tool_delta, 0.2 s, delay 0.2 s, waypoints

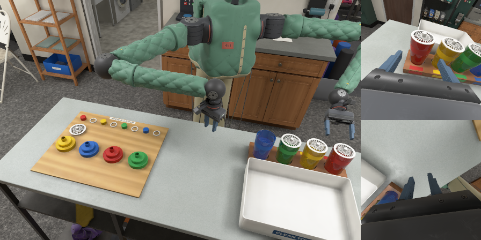R 146 813 847, 0 100 0, -71 0 70, 35. L 739 834 820, -24 34 -91, -97 0 25, 92. Base. Camera 987, 1 67 74, 100 -1 0

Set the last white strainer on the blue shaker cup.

R557586512500500498500 L500501500500500500500 B500500500
